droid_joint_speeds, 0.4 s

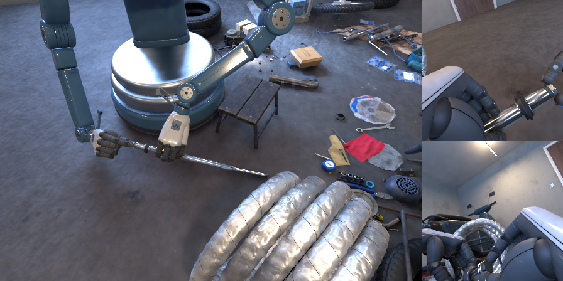R joints -5 21 -27 47 -10 77 68, 449 -176 162, 31 93 -20, 71 -9 70, 7, tips 21 46 176, 22 87 178, 9 61 100, -14 58 88, -31 56 80. L joints 27 30 -89 92 -16 -36 97, 485 -49 126, -3 -36 -93, -96 27 -7, 21, tips 22 -45 176, 30 -87 178, 6 -87 178, -18 -87 172, -39 -85 155. Torso joints 24. Camera 1190 78 1002, -64 8 -77, 15 99 -3

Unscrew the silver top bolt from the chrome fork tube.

[0.00, 0.00, 0.00, 0.00, 0.00, 0.00, 0.00, 0.97, 0.000, 0.008, 0.000, 0.002, -0.008, -0.001, 0.001, -0.001, 0.003, 0.000, 0.000, 0.000, 0.001, 0.000, 0.003, 0.00, 0.00, 0.00, 0.00, 0.00, 0.00, 0.00, 0.96, 0.000, 0.000, 0.000, 0.000, 0.000, 0.000, 0.000, 0.000, 0.000, 0.000, 0.000, 0.000, 0.000, 0.000, 0.000, 0.000]
